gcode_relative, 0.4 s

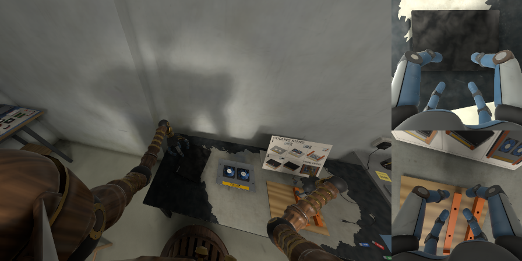R 608 -628 100, 30 -2 -95, -52 -84 -14, 54, tips 0 -37 178, 43 0 178, 0 36 178, -43 0 178. L 703 285 113, -9 -41 -91, -82 -48 30, 100, tips 0 60 179, 59 0 179, 0 -59 179, -59 0 179. Base. Camera 115 18 1051, 66 16 -74, 23 -97 0

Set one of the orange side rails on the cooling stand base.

T1 G91 G1 X-5.2 Y-77.9 Z-5.0 A4.7 B1.2 C-9.5 S37.0
T1 M100 (thumb) 0.0 7.6 -2.9
T1 M100 (index) -14.0 0.0 -4.2
T1 M100 (middle) 0.0 -10.8 -4.7
T1 M100 (ring) 14.3 0.0 -4.2
T2 G91 G1 X0.1 Y-0.4 Z0.1 A0.0 B0.0 C0.0 S99.8
